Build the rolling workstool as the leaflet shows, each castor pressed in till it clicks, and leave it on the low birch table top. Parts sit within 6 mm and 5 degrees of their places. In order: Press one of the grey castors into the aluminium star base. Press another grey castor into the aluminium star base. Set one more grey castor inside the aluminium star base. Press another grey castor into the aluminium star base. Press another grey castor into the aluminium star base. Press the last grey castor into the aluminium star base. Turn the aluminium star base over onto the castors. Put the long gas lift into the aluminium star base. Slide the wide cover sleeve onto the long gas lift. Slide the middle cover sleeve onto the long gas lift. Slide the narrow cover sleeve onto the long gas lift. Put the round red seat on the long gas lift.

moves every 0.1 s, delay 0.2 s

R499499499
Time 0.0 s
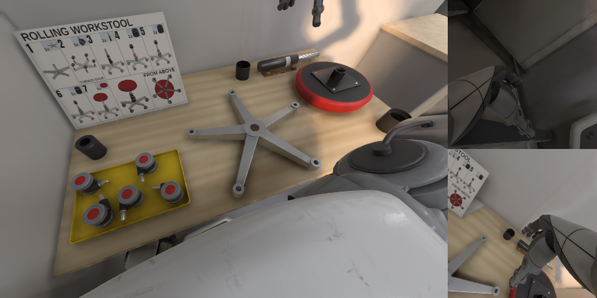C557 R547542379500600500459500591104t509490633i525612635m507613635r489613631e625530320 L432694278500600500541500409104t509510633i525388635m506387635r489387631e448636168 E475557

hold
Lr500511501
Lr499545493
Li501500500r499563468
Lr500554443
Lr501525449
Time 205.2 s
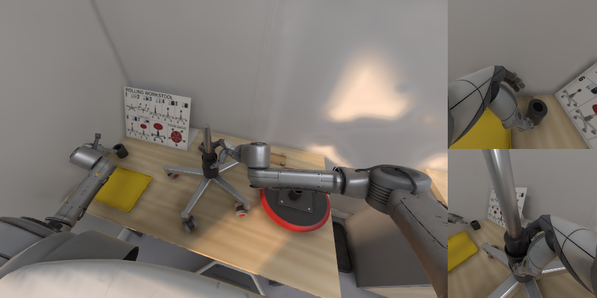C549 R487638356434575494487497599058t513514634i526588635m507587635r489546560e603592295 L353659390515575565598500478077t511495634i526402635m507403635r489456572e379623263 E516549

R501500499t498523496
Rt498523496
Rt498523496
Rt498523496
Rt498523496
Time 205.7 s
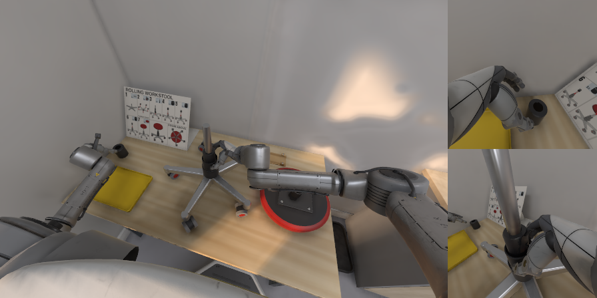C549 R487639357434575494487496599058t513514634i526588635m507587635r489546560e603593295 L353659390515575565598500478077t511495634i526402635m507403635r489456572e379623263 E516549

Rt498523496
Rt499512499i499494500m500495499
Rt500499500i500499500m500499500
Ri500501500m500501500
hold
R501499498t500500499i500501500m500501500
Rt500499500i500501500m500501500
Rt499495500i500505500m500505500r500500501
Ri499506500m500506500r500498505
Ri499504500m500504500r500497507
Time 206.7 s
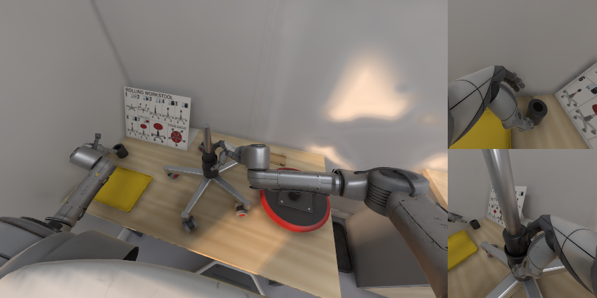C549 R487639356434575494487496599063t512511634i526591636m507590635r489546560e603593294 L353659390515575565598500478077t511495634i526402635m507403635r489456572e379623263 E516549

R502499499t500499500i499500500r500497507 L501500500
R518499501t499497500i500502500m500503500r500499506 L502510509
R536498503t499496500i500503500m500504500r500500504 L504522519501500501500
R546495505e531480490 L506524521
R546491507r500500501e530474492 L506521518t500497500i500502500m500502500
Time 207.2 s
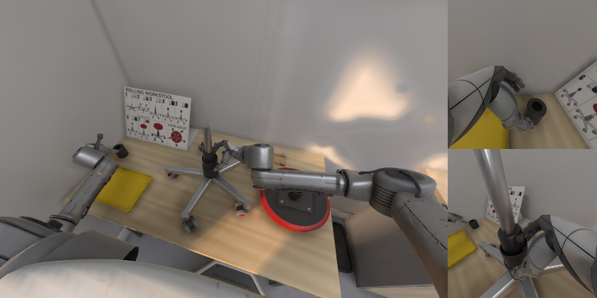C549 R493639357434575495487496599074t511506634i525596636m507596635r489543569e605593294 L353662393515574565597500478077t511495634i526402635m507403635r489456572e381624265 E516549

R533485519i500501500r500500501e516469503 L504519515t501494500i500506500m500505500
R519481533e500464516 L503517514t501494500
R513484543 L502512509t501495500i500506500m500505500
R514491547 Lt501495500i500506500m500505500
R514496543 Lt501495500i500506500m500505500
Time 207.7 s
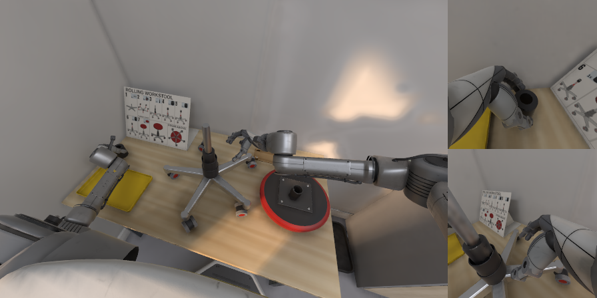C549 R510633368434575494487496599079t511503634i525599636m507598635r489543571e616579293 L355674403515574565597500478066t512490634i526408635m506407635r489456572e389628277 E516549

R512498535 Li500505500m500505500
R508498521 Lt501496500i500505500m500505500
R503499507 Lt501496500i500505500m500505500
Lt500501500i500501500m500501500
Lt500493500i499502500m500502500r500500499
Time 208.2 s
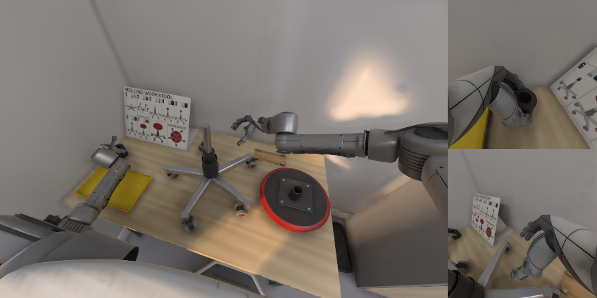C549 R516632387434575494487497599079t511503634i525599636m507599635r489543571e608565302 L355674403514574565598501478054t513485634i526416635m506414635r489456572e390628277 E516549

Lt501484498i499506499m500506499r500500497
Lt502477497i499510499m500509498
Lt501479497m500510498r500500497
Lt501478496i499512498m500512497r500500497
Lt501478496r500500497
Lt501478496r500500497
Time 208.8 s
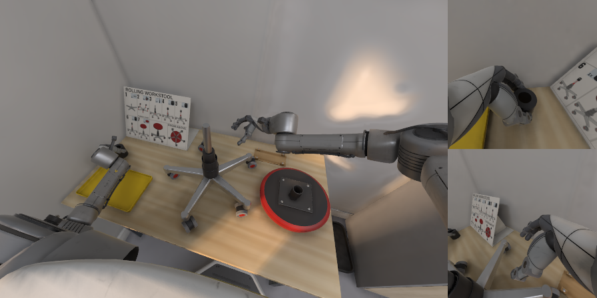C549 R516632387434575494487497599079t511503634i525599636m507599635r489543571e608566302 L355674403514574565597501478050t513482634i526416635m507415635r489456569e390628277 E516549

L500498499t501478496r500499497
Lt501478496r500499497
Lt501478496r500499497
Lt501478496r500499497
Lt501478496
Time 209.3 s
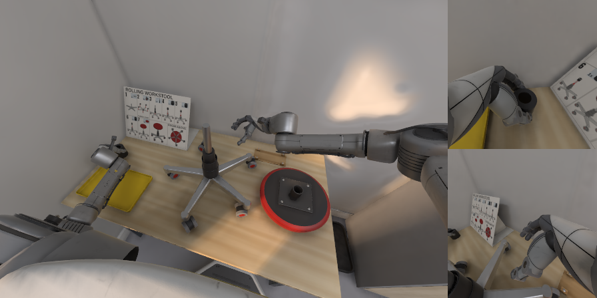C549 R516632387434575494487497599079t511503634i525599636m507599635r489543571e608566302 L355674403514574565597501478050t513483634i526417635m507416635r489455564e390628277 E516549

Lt501478496r500499498
L502489499t501478496
L503469499t501478496e488492497
L506453497t501478496e481487494
L510448496t501478496e482487495
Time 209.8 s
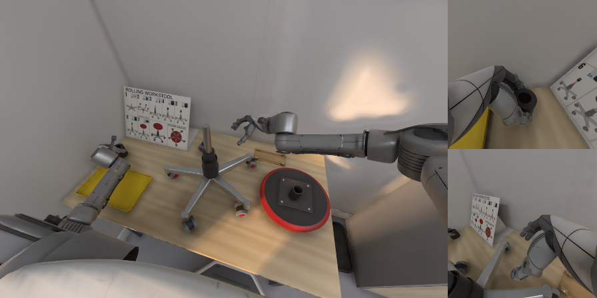C549 R516632387434575494487497599079t511503634i525599636m507599635r489543571e608566302 L356673403514574565598501478050t513483634i526417635m507416635r489454560e389628277 E516549

L513447495500501499500t501478496e484487497
R501499499 L516447494499502499500t501478496e483485499
L518448494497504500500t501478496
L521449493495508500500t501478496
L524450492493511499500t501478496e476472506
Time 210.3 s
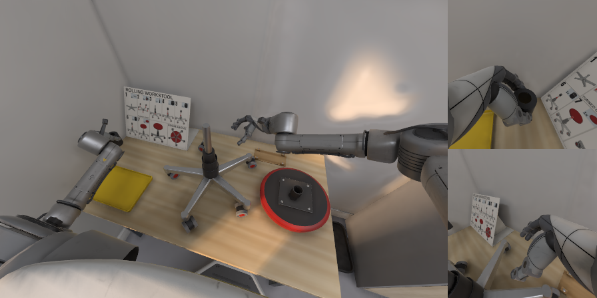C549 R516632387434575494487497599079t511503634i525599636m507599635r489543571e608566302 L361646401515574565597500477050t513483634i526417635m507416635r489454560e379621274 E516549

L527452491491514499500t501478496e474466508
L529454491490516499500t501478496e476464510
L531455490490517499500t501478496e479465512
L534457489491518499500t501478496e483466513
L535458489492518499500t501478496e486468514
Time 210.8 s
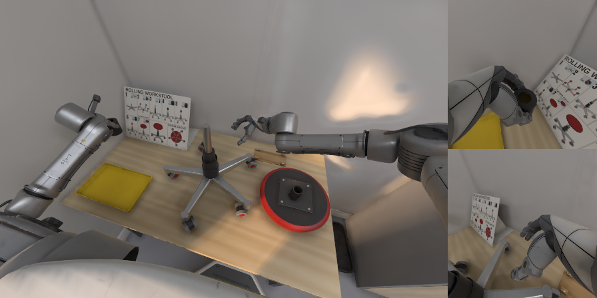C549 R516632387434575494487497599079t511503634i525599636m507599635r489543571e608566302 L374621396528582550591495458050t513483634i526417635m507416635r489454560e367606276 E516549

L537460488492518498500t501478496e489469516
L538462488493518498500t501478496
L539463488494518498500t501478496
L541464487494518498500t501478496
L542467486494519498500t501478496
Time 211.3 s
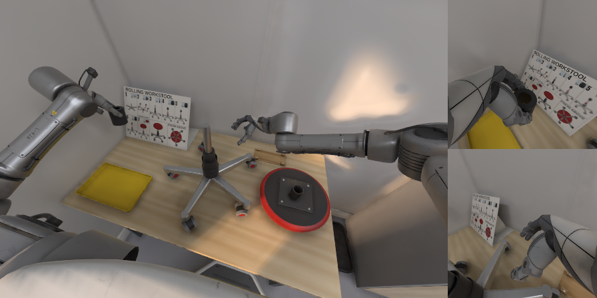C549 R516632387434575494487497599079t511503634i525599636m507599635r489543571e608565302 L394600389542587526572486433050t513483634i526417635m507416635r489454560e360590282 E516549

L543469486495519497500t501478496
L543470486496519497500t501478496
L543472486497519497500t501478496
L544475486498519497500t501478496
L543477487498518496500t501478496
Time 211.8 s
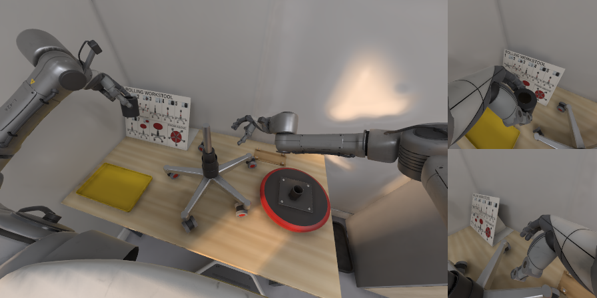C549 R516632387434575494487497599079t511503634i525599636m507599635r489543571e608565302 L417584381549587502545477414050t513483634i526417635m507416635r489454560e360578292 E516549

L543478487498518496500t501478496
L543480486499519495500t501478496
L542482486500519495500t501478496
L541484487501518495500t501478496
L540487487501518494500t501478496
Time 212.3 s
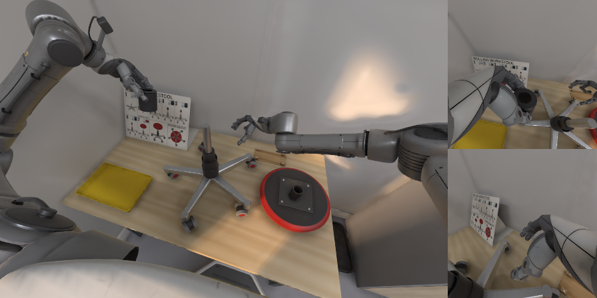C549 R516632387434575494487497599079t511503634i525599636m507599635r489543571e608565302 L440572373551584482512472405050t513483634i526417635m507416635r489454560e364572304 E516549

L539489487501518494500t501478496e520510523
L537491488502518493500t501478496
L535493489503518493500t501478496
L533496489503518493500t501478496
L531498490503517493500t501478496i499511499
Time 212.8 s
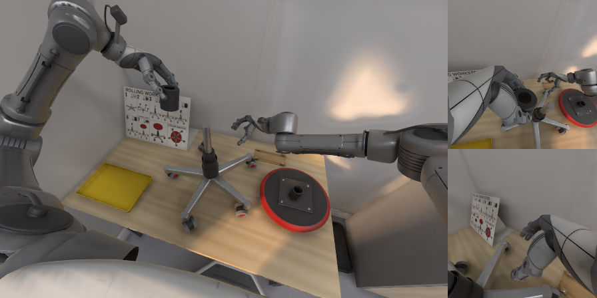C549 R516632387434575494487497599079t511503634i525599636m507599635r489543571e608566302 L461567365549580466477474406050t513483634i526417635m507416635r489454560e373574315 E516549

L528501491504516492500t501478496
L525503491505516492500t501478496
L522505492505516492500t501478496
L519508493505516492500t501478496m499511498
L516513494505514492500t501478496
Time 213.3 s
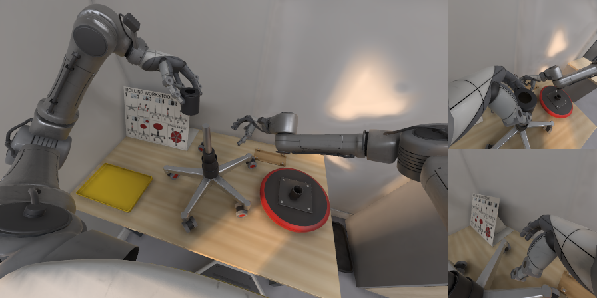C549 R515632387434575494487497599079t511503634i525599636m507599635r489543571e608566302 L476567360547576456445486417050t513483634i526417636m507416635r489454560e382582321 E516549

L514519494504511493500t501478496
L510519495503508495500t501478495e512523497
L505511497t501478495
Lt501478495
L501499498500500500500t500478496
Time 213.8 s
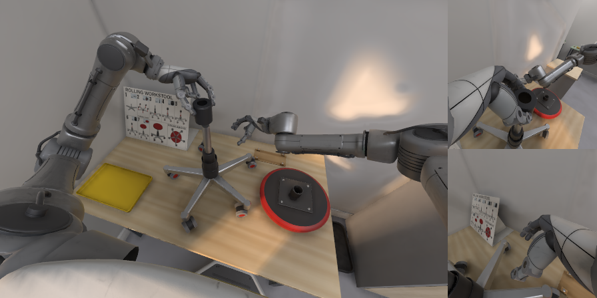C549 R515632386434575494487497599079t511503634i525599636m507599635r489543571e608566302 L484575357545574451426500433050t513483634i526417636m506416635r489454560e390594321 E516549

Lt500478496
Lt500478496
Lt500478496
L501500499t500478496
L501503498501500500500t500478496
L501506498t500478496
L501508498t500478496
L501512498t500478496
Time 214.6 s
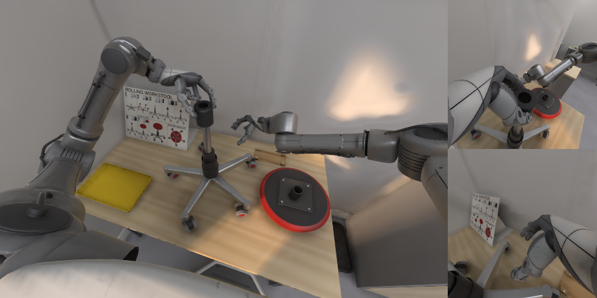C549 R515632386434575494487497599079t511503634i525599636m507599635r489543571e608565302 L485576357545574451426501433050t513483634i526417636m506416635r489454560e390595320 E516549

L501519498t500478496
L501527498t500478496
L501535499t500478496
L501539499t500478496
L500541498t500478496e504522482
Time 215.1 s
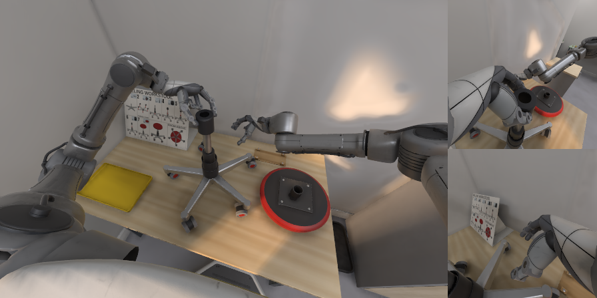C549 R515632387434575494487497599079t511503634i525599636m507599635r489543571e608565302 L485586357545574451426501433050t513483634i526417636m506416635r489454560e389601316 E516549

L500541498t500478496e505522482
L501541498t500478496e505520483
L501539499t500478496
L501537499t500478496
L501529498t500478496
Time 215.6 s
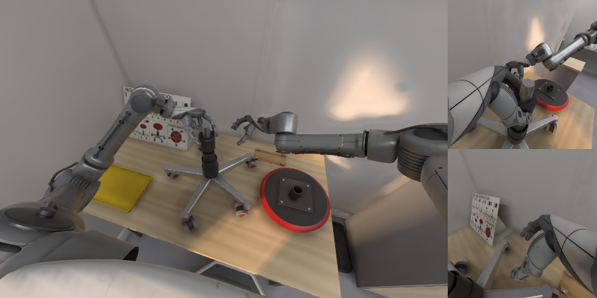C549 R515632387434575494487497599079t511503634i525599636m507599635r489543571e608566302 L485609357545574451426501433050t513483634i526417636m506416635r489454560e390612306 E516549

L501514498t500478496
Lt500478496
L500499499t500478496
Lt500478496m500511497
Lt500478496
L501498499t500478496
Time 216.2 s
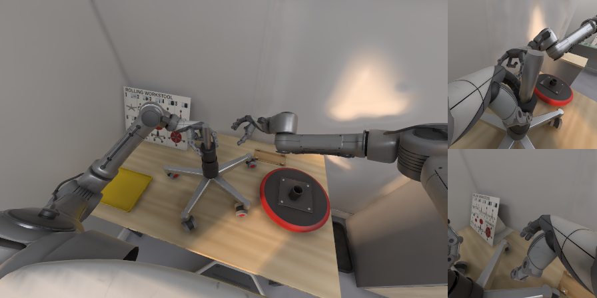C549 R515632387434575494487497599079t511503634i525599636m507599635r489543571e608566302 L485622357545574451426501433050t513483634i526417636m506416635r489454560e391617301 E516549

Lt500478496
L501498498501500501500t500478496
L501500497t499478496
L501502498t499478496
L501505499t499478496
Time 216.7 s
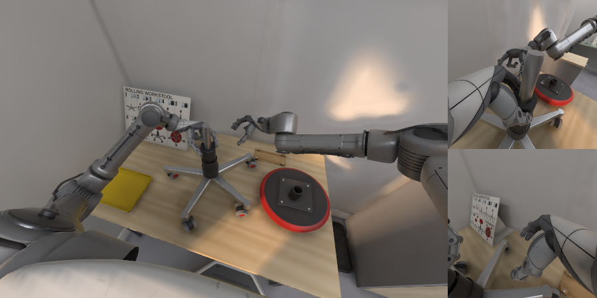C549 R515632387434575494487497599079t511503634i525599636m507599635r489543571e608566302 L485622357545575451426501433050t513483634i526417636m506416635r489454560e391617301 E516549

L501507499t499477496m500510498
L501506498t499477496
L500503498t499477496
Lt499477496
Lt499478496
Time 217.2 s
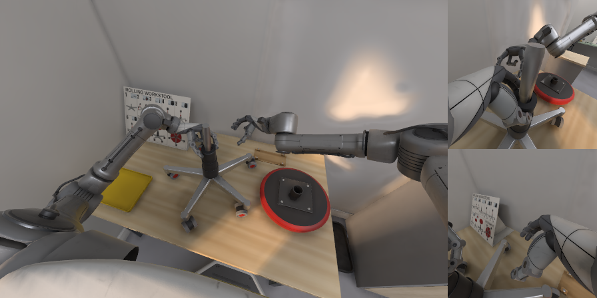C549 R515632387434575494487497599079t511503634i525599636m507599635r489543571e608566302 L485625357545575451426501433050t513483634i526417636m507416635r489454560e391618300 E516549

L501499499t499478496
Lt499478496
Lt499478496
Lt499478496
Lt499478496
L501500498t499478496
Lt499478496
Lt499478496
Lt499478496
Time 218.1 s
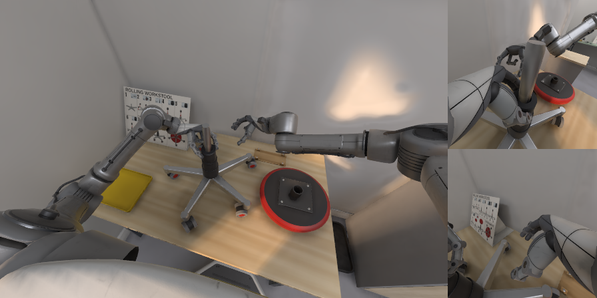C549 R515632387434575494487497599079t511503634i525599636m507599635r489543571e608566302 L485625356545575451426501433050t513483634i526417636m507416635r489454560e391618300 E516549

Lt499478496
Lt499482497i499509498m500509498
L501499499t500493499i500503499m500503499
Lt500501500i500499500m500499500
L501499499500500499500
Li500499500m500499500
Lt500501500i500499500m500499500
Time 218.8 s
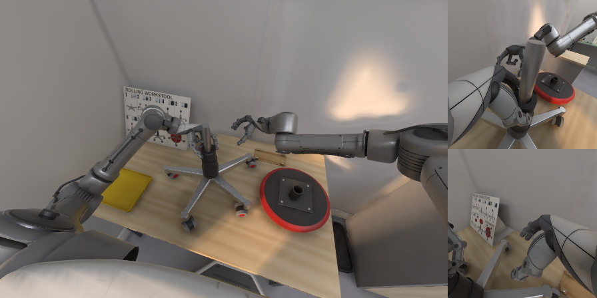C549 R515632387434575494487497599079t511503634i525599636m507599635r489543571e608566302 L485625357545575451426501433053t513485634i526416635m507415635r489454560e391618300 E516549

Lt500502500i500497500m500497500
Lt499505500i500493500m500494500r500501503
Lt499504500i499494500m500496500r500501506
Lt500502500i499497500r500501507
R507495493499501498500t501503500i500497500m499497500 L493499507t500501500i499499500m500499500r500501506
